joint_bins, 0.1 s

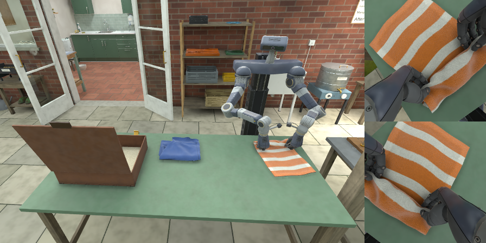R joints 25 62 -71 68 67 -93 36, 488 -93 832, -66 10 -74, 75 12 -65, 1, tips 17 43 122, 21 60 126, 4 58 125, -13 53 122, -28 54 110. L joints 24 57 -67 72 62 -97 38, 472 86 832, -67 -10 -74, -74 12 66, 0, tips 17 -46 122, 21 -61 126, 3 -57 125, -12 -51 122, -27 -53 109. Torso joints 549. Base. Camera 1671 -611 1744, -85 -5 -52, -5 100 -2

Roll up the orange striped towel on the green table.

128 128 127 129 128 128 125 0 128 128 128 128 128 128 128 128 128 128 128 128 128 128 128 130 126 128 131 127 128 132 0 128 128 128 128 128 128 128 128 128 128 128 128 128 128 128 128 128 128 128
